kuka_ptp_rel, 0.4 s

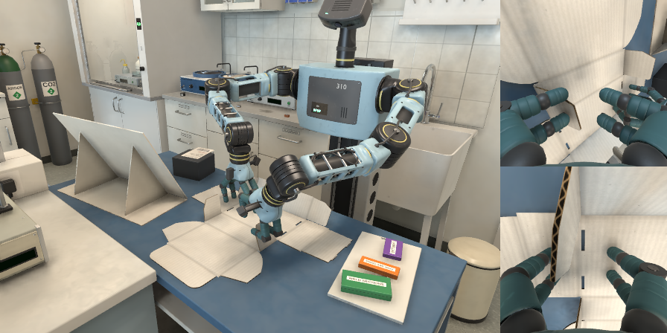R joints 85 30 -100 93 85 -78 -27, 476 -91 897, 1 0 -100, -2 100 0, 63, tips 18 -41 130, 19 38 130, -19 41 131, -19 -41 131. L joints 70 15 -62 41 95 -85 98, 595 71 934, -12 -56 -82, -17 -80 57, 33, tips 18 25 109, 19 -24 109, -19 -25 110, -19 25 110. Torso joints 719. Base. Camera 1176 582 1407, -69 -62 -38, -67 74 1

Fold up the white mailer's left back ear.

R: GRIP(69.4)
L: PTP_REL {A1 1.86, A2 4.09, A3 -3.19, A4 3.76, A5 0.99, A6 -1.30, A7 1.29}
L: GRIP(32.8)
